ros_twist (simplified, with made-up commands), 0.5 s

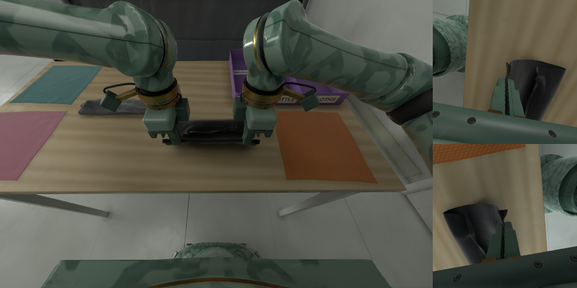R 432 -79 97, -6 2 -100, -100 0 6, 2. L 431 100 96, -5 -1 -100, 100 0 -5, 3. Base. Head 0 57. Camera 220 0 401, 54 0 -84, 0 -100 0

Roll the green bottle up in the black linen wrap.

right_twist: {linear: {x: 0.198, y: 0.005, z: 0.066}, angular: {x: 0.00, y: 0.18, z: 0.00}}
right_gripper: {position: 0.000}
left_twist: {linear: {x: 0.199, y: 0.004, z: 0.067}, angular: {x: 0.00, y: 0.18, z: 0.00}}
left_gripper: {position: 0.005}
cmd_vel: {linear: {x: 0.000, y: 0.000}, angular: {z: 0.000}}
head: {pan: 0.00, tilt: 0.00}
